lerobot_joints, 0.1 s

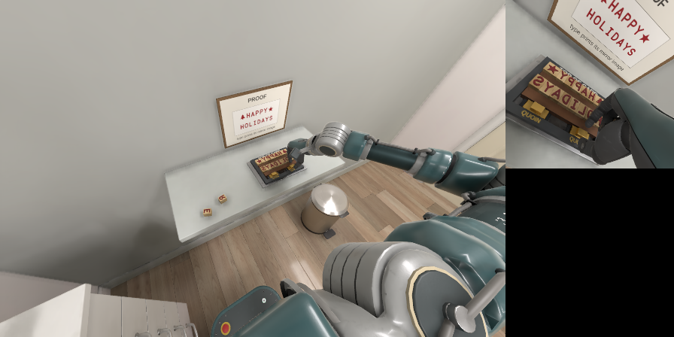R joints 108 101 -120 123 57 -49 38, 424 -394 895, 1 -1 -100, 100 -8 1, 8, tips 14 31 124, 15 64 125, 6 43 73, -10 40 63, -22 39 58. Torso joints 668. Camera 118 -43 1385, 56 -31 -77, -49 -87 0
{"j1.pos": 107.8, "j2.pos": 100.7, "j3.pos": -120.3, "j4.pos": 122.6, "j5.pos": 57.2, "j6.pos": -49.5, "j7.pos": 38.1, "grip.pos": 8, "thumb_x.pos": 14.5, "thumb_y.pos": 30.5, "thumb_z.pos": 124.4, "index_x.pos": 15.1, "index_y.pos": 63.5, "index_z.pos": 125.4, "middle_x.pos": 6.3, "middle_y.pos": 43.1, "middle_z.pos": 72.5, "ring_x.pos": -10.2, "ring_y.pos": 40.3, "ring_z.pos": 63.0, "little_x.pos": -21.8, "little_y.pos": 38.8, "little_z.pos": 57.5, "t1.pos": 667.7}

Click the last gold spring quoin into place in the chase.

{"j1.pos": 107.6, "j2.pos": 100.2, "j3.pos": -119.6, "j4.pos": 121.3, "j5.pos": 60.1, "j6.pos": -48.6, "j7.pos": 34.2, "grip.pos": 8, "thumb_x.pos": 14.6, "thumb_y.pos": 30.5, "thumb_z.pos": 124.4, "index_x.pos": 14.9, "index_y.pos": 63.2, "index_z.pos": 125.3, "middle_x.pos": 6.6, "middle_y.pos": 43.2, "middle_z.pos": 74.2, "ring_x.pos": -10.2, "ring_y.pos": 40.3, "ring_z.pos": 65.0, "little_x.pos": -20.8, "little_y.pos": 38.8, "little_z.pos": 59.3, "t1.pos": 667.7}
